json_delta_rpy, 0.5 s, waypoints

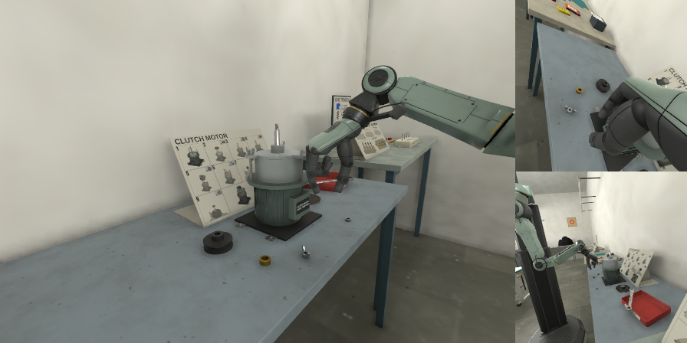R 147 456 152, 1 0 -100, -46 89 -1, 19, tips 19 29 149, 20 83 150, 8 52 90, -13 48 80. Base. Camera -434 366 337, 88 42 -24, 42 -91 -4

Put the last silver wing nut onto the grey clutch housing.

{"arm": {"position": {"x": -70.8, "y": 42.1, "z": -96.4}, "rotation": {"roll": 0.2, "pitch": 0.2, "yaw": 0.0}, "grip": 0.16, "thumb": {"thumb_x": 0.0, "thumb_y": 0.1, "thumb_z": 0.0}, "index": {"index_x": -0.4, "index_y": -0.4, "index_z": 0.3}, "middle": {"middle_x": 0.0, "middle_y": 0.0, "middle_z": 0.2}, "ring": {"ring_x": 0.0, "ring_y": 0.0, "ring_z": 0.1}}}
